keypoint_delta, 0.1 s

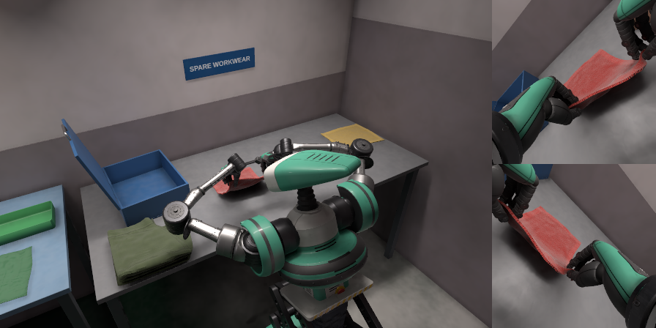R 63 895 1287, -4 100 6, -60 -7 80, 0, tips 17 41 124, 23 54 127, 5 52 124, -13 47 122, -27 48 109. L -91 896 1211, -3 100 7, 33 8 -94, 0, tips 15 -36 125, 22 -51 126, 3 -51 126, -12 -47 122, -28 -49 109. Base. Camera 1003, -2 55 84, 100 4 0

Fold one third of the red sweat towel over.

R494512504506500493506501493t503531484i497479491m500494497r500501500l500500500 L495512506504499489504501489t504465483i496520490m502510494r500500500l500500500 B500500500
